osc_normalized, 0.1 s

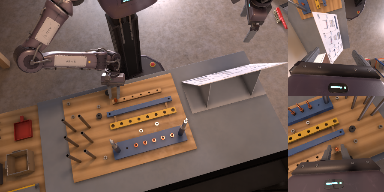R 321 -240 90, 50 -29 -82, -49 -87 0, 30. L 464 298 475, 0 0 -100, -86 50 0, 110. Base. Camera 831 -284 1216, -36 15 -92, 45 89 -3

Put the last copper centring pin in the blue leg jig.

[-0.002, -0.003, -0.039, 0.000, 0.000, 0.000, 0.67, 0.000, 0.000, 0.000, 0.000, 0.000, 0.000, -1.00, 0.000, 0.000, 0.000]
